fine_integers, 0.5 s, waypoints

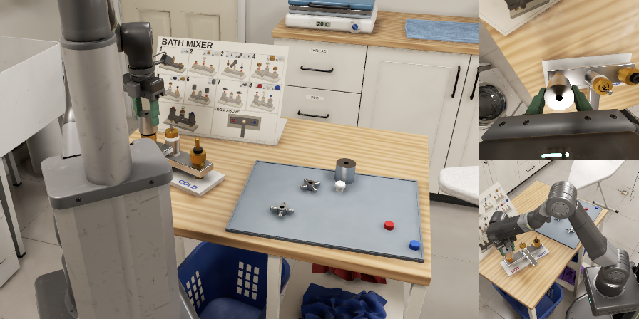R 570 -225 139, -1 0 -100, -88 -48 0, 51. Base. Camera -660 67 737, 78 -36 -51, -42 -91 0
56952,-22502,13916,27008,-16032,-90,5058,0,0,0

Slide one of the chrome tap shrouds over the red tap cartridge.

56908,-22504,11738,26930,-16225,-18,4066,-23,54,0
